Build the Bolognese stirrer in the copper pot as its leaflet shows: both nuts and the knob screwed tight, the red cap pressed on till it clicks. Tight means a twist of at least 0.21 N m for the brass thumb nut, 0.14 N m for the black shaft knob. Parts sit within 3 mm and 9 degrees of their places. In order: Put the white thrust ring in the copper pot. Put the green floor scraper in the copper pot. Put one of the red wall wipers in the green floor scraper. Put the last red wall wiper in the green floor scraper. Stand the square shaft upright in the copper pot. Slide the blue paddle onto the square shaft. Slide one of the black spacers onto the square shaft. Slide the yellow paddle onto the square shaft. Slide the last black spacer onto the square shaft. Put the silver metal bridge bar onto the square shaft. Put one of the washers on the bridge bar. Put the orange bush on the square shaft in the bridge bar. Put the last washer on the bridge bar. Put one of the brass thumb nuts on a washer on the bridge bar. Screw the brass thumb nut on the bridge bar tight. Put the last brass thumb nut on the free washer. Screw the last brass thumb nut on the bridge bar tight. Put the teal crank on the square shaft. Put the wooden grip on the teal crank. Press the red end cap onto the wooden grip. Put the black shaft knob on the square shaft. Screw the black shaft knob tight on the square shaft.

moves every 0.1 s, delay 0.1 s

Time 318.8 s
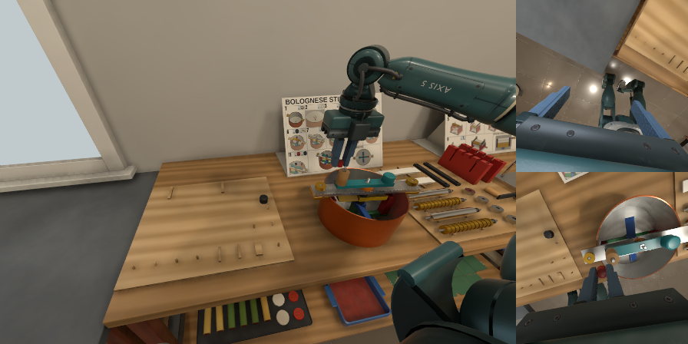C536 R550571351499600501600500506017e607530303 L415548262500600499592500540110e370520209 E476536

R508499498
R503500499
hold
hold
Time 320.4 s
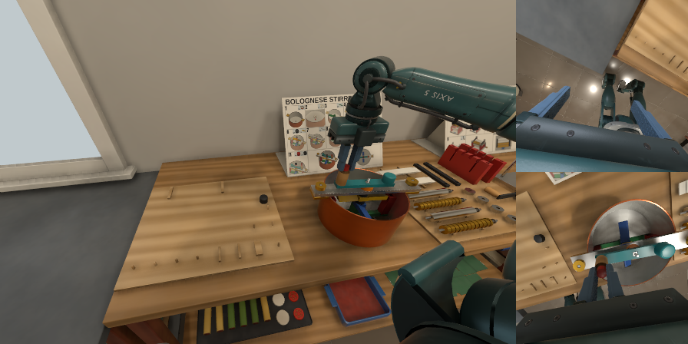C536 R555576353500600500600500506017e609532302 L415548262500600499592500540110e370519209 E476536

hold
R499502500500500497500
R498504500500500494500
R498505500501500492500
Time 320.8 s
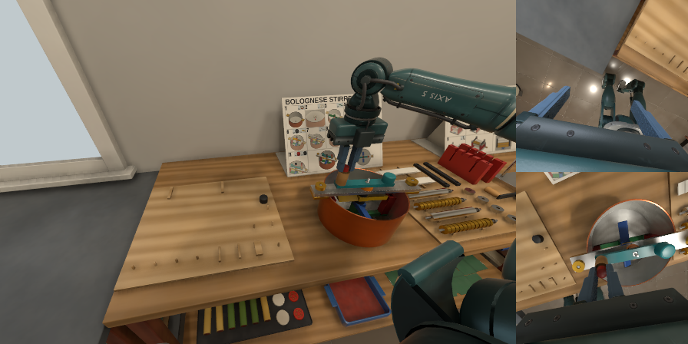C536 R554577353503600500600497506017e608532302 L415548262500600499592500540110e370519209 E476536

R498505500501500493500
R499505500500500496500
R500505500
R501505500
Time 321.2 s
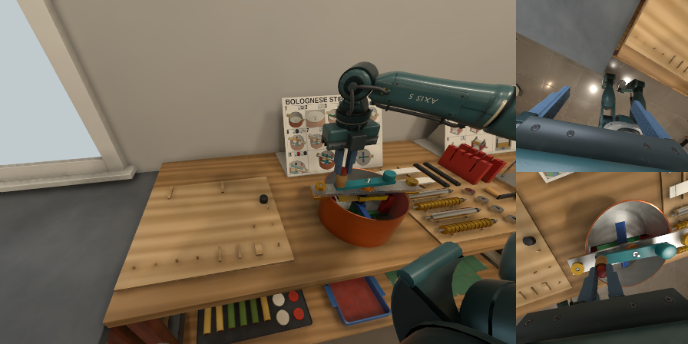C536 R553578353511599501599489506017e606530305 L415548262500600499592500540110e370520209 E476536

R501507500
hold
hold
R501502500
R502499500499500502500
